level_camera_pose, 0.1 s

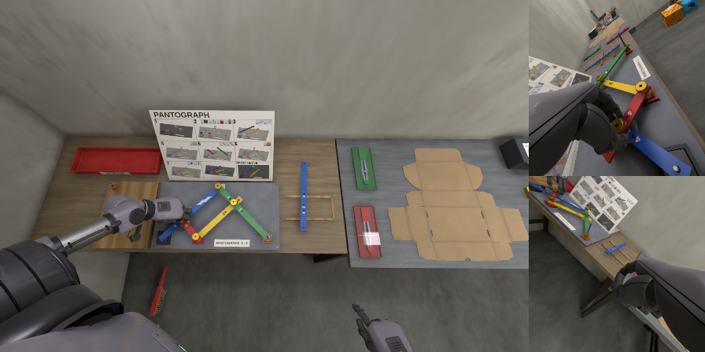R 273 773 -138, 0 100 0, -18 0 98, 0, tips 33 78 95, 26 110 121, 5 40 64, -11 37 59, -27 36 54. L -306 891 193, -1 100 1, -97 -1 -25, 28, tips 15 -25 125, 22 -69 126, 5 -68 126, -11 -40 65, -27 -38 59. Base. Head 35 68. Camera 939, 0 93 38, 100 0 0
R568693216500600500482500598000t500500500i500500500m500500500r500500500l500500500 L423723298499600501403499475028t500500500i500500500m500500500r500500500l500500500 B500500500 E500500

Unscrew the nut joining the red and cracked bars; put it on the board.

Rt500500499m500500501 L424722298500600500402500520029r500500499
